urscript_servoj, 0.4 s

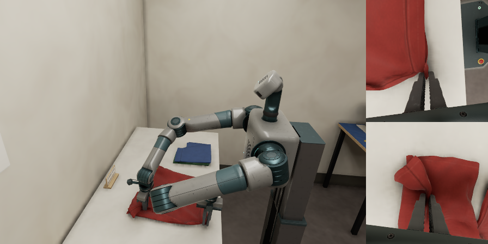R joints 81 2 -115 71 -99 71 -97, 644 2 830, 8 -18 -98, -16 -97 17, 9. L joints 75 14 -128 135 -134 77 43, 302 66 822, 7 0 -100, -100 0 -7, 10. Torso joints 808. Base. Camera 347 1053 1869, 8 -90 -42, -99 -10 3
servoj([1.4092, 0.0325, -2.0143, 1.2368, -1.7327, 1.2461, -1.6884]) # right
rq_move(237) # right
servoj([1.3098, 0.2413, -2.2303, 2.3552, -2.3447, 1.3452, 0.7508]) # left
rq_move(236) # left
set_torso([0.808])
set_base([0.000, 0.000, 0.0000])

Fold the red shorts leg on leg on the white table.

servoj([1.4086, 0.0309, -2.0139, 1.2338, -1.7313, 1.2469, -1.6903]) # right
rq_move(207) # right
servoj([1.3098, 0.2414, -2.2304, 2.3544, -2.3435, 1.3439, 0.7495]) # left
rq_move(243) # left
